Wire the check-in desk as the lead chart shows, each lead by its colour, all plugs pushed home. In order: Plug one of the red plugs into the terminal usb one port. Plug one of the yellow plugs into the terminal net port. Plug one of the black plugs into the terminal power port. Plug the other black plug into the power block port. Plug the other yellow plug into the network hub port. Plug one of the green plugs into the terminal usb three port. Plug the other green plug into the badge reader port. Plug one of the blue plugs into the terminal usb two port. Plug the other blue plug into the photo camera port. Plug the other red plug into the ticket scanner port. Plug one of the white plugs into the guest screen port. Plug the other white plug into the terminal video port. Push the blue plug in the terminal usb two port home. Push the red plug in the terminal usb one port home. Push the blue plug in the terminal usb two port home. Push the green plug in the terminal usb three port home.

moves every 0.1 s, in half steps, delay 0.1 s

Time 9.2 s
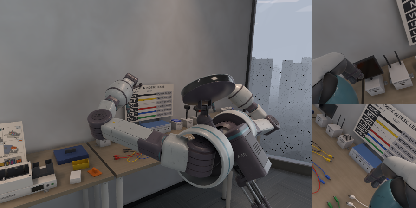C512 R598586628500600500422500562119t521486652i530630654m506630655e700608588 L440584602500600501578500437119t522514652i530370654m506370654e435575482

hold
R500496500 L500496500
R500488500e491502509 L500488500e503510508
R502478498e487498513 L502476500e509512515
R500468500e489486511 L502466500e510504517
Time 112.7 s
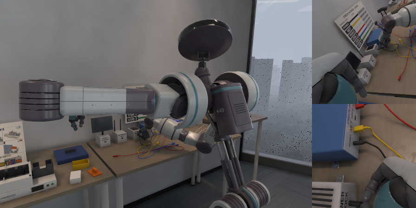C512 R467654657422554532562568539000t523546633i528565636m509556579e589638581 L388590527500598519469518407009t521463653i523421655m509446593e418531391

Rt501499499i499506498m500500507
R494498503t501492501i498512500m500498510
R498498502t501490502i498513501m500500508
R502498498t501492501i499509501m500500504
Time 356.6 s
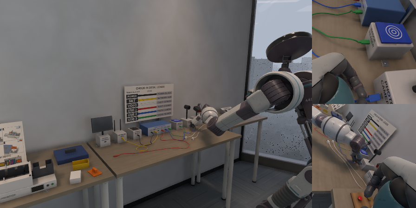C512 R738591733482598507402482506010t524537633i526580635m508554593e851534652 L598653742496568573573452549000t523454634i528435636m509445580e614615603

L496502504t502492496i502508495
L497500506t502491496i502509495
Lt502490495i502510494
Lt503490495i502511493
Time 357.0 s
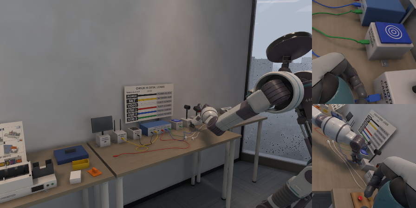C512 R738591733482598507402482506010t524537633i526580635m508554593e851534652 L598654742496568573572452549000t523454633i528435636m509445579e614614604

Lt503489495
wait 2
L498502504500500498500
L498502502505500494500
L498504502507500491500
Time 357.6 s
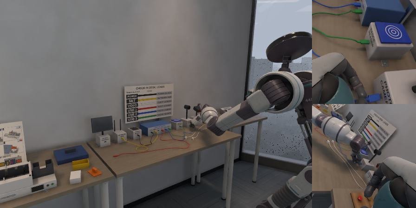C512 R738591733482598507402482506010t524537633i526580635m508554593e851534652 L598654742496568573572451549000t523454633i528435636m509445579e614614604

L498504502505500490500
L498500502505500492500
hold
hold
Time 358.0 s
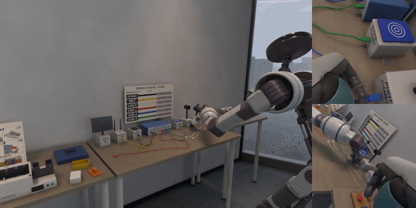C512 R738591733482598507402482506010t524537633i526580635m508554593e851534652 L598654743500565576569445547000t523453633i528435636m509445579e614616602

hold
L498500504
L495502506504500498500
L493502509508500497500i503512493
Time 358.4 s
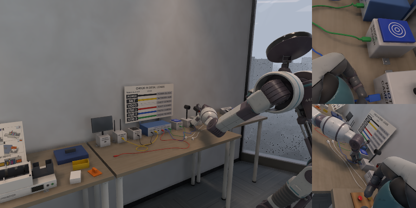C512 R738591733482598507402482506010t524537633i526580635m508554593e851534652 L598654743500564577569444547000t523453633i528435636m509445579e613617601

L493502509
L493500509500500500500t503489495
L493498511494500501500
L493496511488500503500
